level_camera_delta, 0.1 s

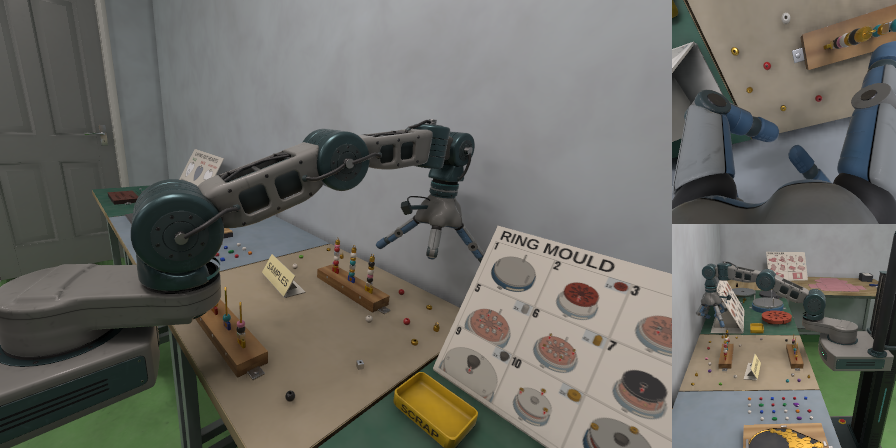R 246 306 706, -1 100 0, 34 1 94, 23, tips 0 -21 128, 124 0 138, 0 21 127, -124 0 138. Base. Camera 442, 2 31 95, 100 -7 0

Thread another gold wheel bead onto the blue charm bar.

R514551507500504499499t500500500i500500501m500500500r501500501 B500500500
